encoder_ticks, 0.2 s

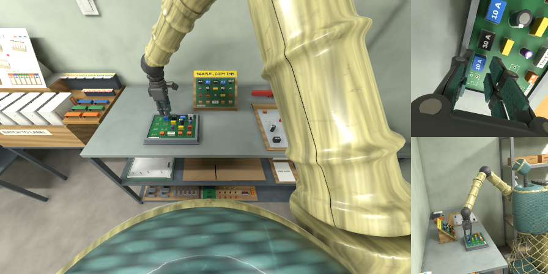R joints 137 -12 32 90 -18 -49 138, 724 158 81, 0 -1 -100, -100 7 0, 27. Torso joints 509. Base. Camera 128 -5 554, 65 -5 -76, -7 -100 0
3605,1913,2409,3072,1841,1490,3614,27,509,0,0,2048

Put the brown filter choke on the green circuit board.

3620,1935,2405,3088,1839,1485,3602,35,509,0,0,2048
